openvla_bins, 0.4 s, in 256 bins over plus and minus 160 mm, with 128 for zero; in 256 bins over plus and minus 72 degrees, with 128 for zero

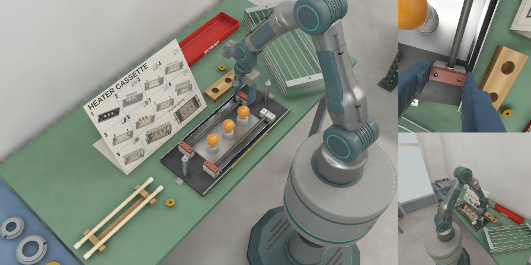R 151 -160 1699, -7 51 86, -74 -61 30, 55. Base. Camera 1347, -2 -58 -82

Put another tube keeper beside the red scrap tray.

128 122 119 128 128 128 128 128 128 128
